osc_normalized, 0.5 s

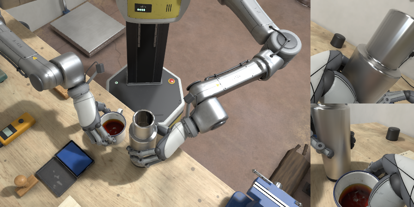R 624 -179 54, 1 50 -87, 100 -2 0, 76, tips 11 5 134, 25 97 135, 7 96 135, -11 92 131. L 700 -103 112, -31 -85 -42, -94 34 0, 51, tips 13 -16 133, 26 -81 134, 7 -86 135, -10 -92 131. Camera 1010 -123 806, -53 11 -84, 9 99 7

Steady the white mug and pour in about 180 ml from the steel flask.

[-0.003, 0.001, 0.002, 0.000, 0.000, 0.000, -0.14, 0.006, 0.086, -0.009, -0.002, -0.043, -0.001, -0.001, -0.025, -0.006, 0.000, 0.000, 0.000, -0.001, 0.004, -0.012, 0.003, 0.006, -0.001, 0.30, 0.000, 0.000, 0.000, 0.000, 0.000, 0.000, 0.000, 0.000, 0.000, 0.000, 0.000, 0.000]
